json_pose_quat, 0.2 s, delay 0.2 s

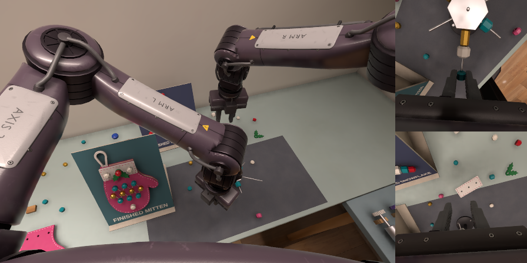R 559 -80 981, 0 0 -100, 15 -99 0, 34. L 305 -42 916, 0 0 -100, -66 -75 0, 15. Base. Head 2 54. Camera 130 1 1508, 58 2 -82, 3 -100 0
{"right": {"position": [0.559, -0.080, 0.981], "rotation": [0.000, -0.997, -0.076, 0.001], "gripper": 0.034}, "left": {"position": [0.305, -0.042, 0.916], "rotation": [0.002, -0.937, 0.351, 0.002], "gripper": 0.015}, "base": [0.000, 0.000, 0.000], "head": [0.028, 0.949]}

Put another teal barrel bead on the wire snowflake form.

{"left": {"position": [0.315, -0.049, 0.916], "rotation": [0.002, -0.937, 0.350, 0.001], "gripper": 0.000}}
